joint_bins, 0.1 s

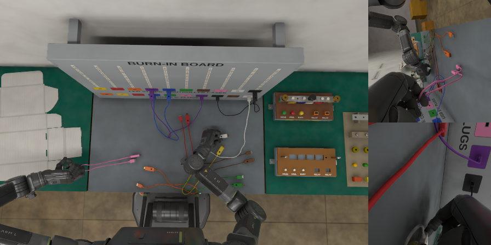R joints 11 24 -51 101 -38 -88 24, 405 -243 15, 13 -80 -59, 99 17 0, 3, tips 15 34 124, 17 60 125, 7 44 65, -10 41 58, -21 41 52. L joints -38 122 -35 112 -138 -56 126, 286 358 163, 73 -34 -59, 42 91 0, 16, tips 17 -25 107, 17 -69 108, 6 -44 74, -10 -40 66, -21 -39 59. Torso joints 382. Base. Camera 308 -67 1275, 13 -1 -99, 1 -100 1

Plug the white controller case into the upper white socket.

129 129 129 134 129 124 123 0 128 129 128 128 128 128 128 128 127 128 128 128 128 128 128 128 128 128 128 128 128 128 43 128 128 128 128 128 128 128 128 128 128 128 128 128 128 128 128 128 128 128
